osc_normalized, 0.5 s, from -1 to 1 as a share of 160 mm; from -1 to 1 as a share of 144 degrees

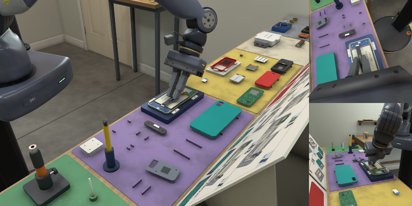R 507 175 42, -17 -52 -84, -95 32 -1, 12. Base. Camera 713 -456 449, -33 77 -55, 92 38 -1

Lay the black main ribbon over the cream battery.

[0.000, -0.001, -0.020, 0.003, 0.001, -0.003, 0.50, 0.000, 0.000, 0.000]
